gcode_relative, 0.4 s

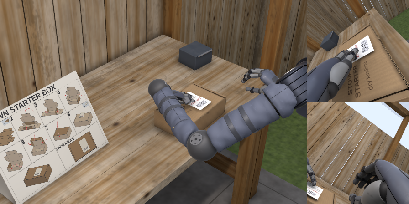R 378 18 184, 83 17 -53, 53 5 85, 20, tips 15 29 124, 21 64 125, 4 64 126, -13 65 121, -28 66 109. L 537 232 65, 3 -9 -99, -28 96 -10, 26, tips 56 -104 75, 27 -143 97, 3 -147 108, -18 -143 100, -40 -121 88. Base. Camera -476 1336 1180, 59 -57 -58, -69 -72 1

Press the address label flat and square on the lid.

T1 G91 G1 X0.0 Y0.0 Z0.0 A0.0 B0.0 C0.0 S19.5
T2 G91 G1 X-17.8 Y-4.7 Z-5.9 A-7.1 B-1.8 C-2.6 S21.5
T2 M100 (middle) 1.1 0.7 0.6
